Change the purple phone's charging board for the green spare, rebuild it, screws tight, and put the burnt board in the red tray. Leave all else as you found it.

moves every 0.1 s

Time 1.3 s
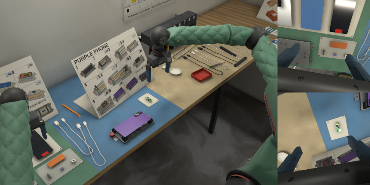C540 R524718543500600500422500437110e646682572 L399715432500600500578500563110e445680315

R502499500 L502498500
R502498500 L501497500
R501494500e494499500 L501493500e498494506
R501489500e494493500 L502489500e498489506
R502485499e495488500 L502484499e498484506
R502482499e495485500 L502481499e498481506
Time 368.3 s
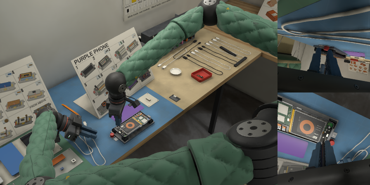C540 R478732477500600500489500401008e579633542 L454742469585553505494500600014e442671350

R502499499500446500500
R502499499501461500500
R502498499501483500500
R501498499
hold
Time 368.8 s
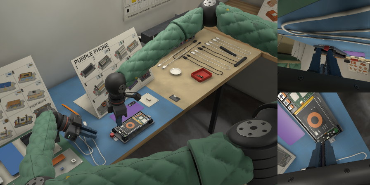C540 R478733477500600501534500406008e579634542 L454742469585553505494500600014e442671350

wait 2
R502499500
R502500500500506501500
R501500500500514501500
R501499500499525500500e495505496
R501500500499533500500
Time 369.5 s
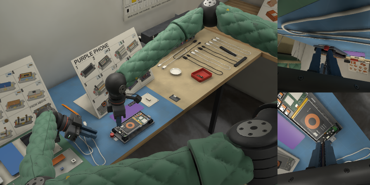C540 R478733477500600500515500401008e579634542 L454742469585553505494500600014e442671350

R501499501500538500500
R502499501500538500500
R502499501500538500500
R502499501500538501500e495503496
R502499500500527500500
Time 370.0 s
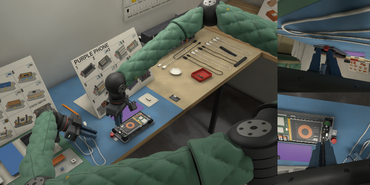C540 R478733477500600500450500414008e579633542 L454742469585553505494500600014e442671350

R502499500500512500500
hold
hold
hold
R502499500500507500500
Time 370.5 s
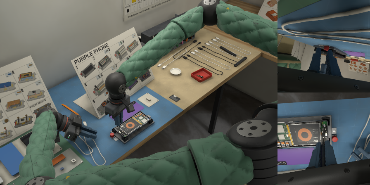C540 R478733477500600500441500420008e579632542 L454742469585553505494500600014e442671350

R502500500500517500500
R502500500500533500500
R502500500500547500500
R503500500500555500500e494502495
R503500500500556500500
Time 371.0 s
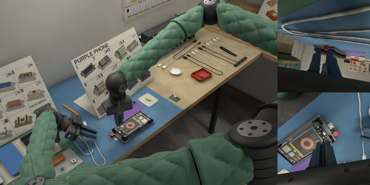C540 R479733478500600500404500471008e579631541 L454742469585553505494500600014e442671350

R503500499500556500500
R503500499500556500500e494501495
R503500499500557501500
R503500499500556501500
R502500498500556500500
